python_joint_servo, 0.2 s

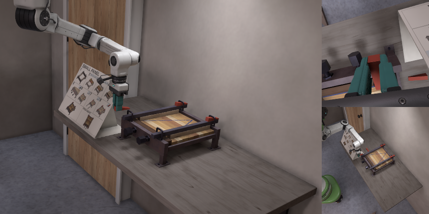R joints -30 72 104 113 -68 -85 -81, 645 -186 188, 0 0 -100, 9 100 0, 19. Torso joints 599. Base. Camera -303 -1604 842, 61 71 -35, 78 -62 8
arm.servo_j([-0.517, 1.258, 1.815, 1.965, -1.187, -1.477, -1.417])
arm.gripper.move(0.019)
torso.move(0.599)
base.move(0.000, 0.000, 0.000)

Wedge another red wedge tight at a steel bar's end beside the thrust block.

arm.servo_j([-0.517, 1.219, 1.845, 1.945, -1.141, -1.461, -1.493])
arm.gripper.move(0.000)
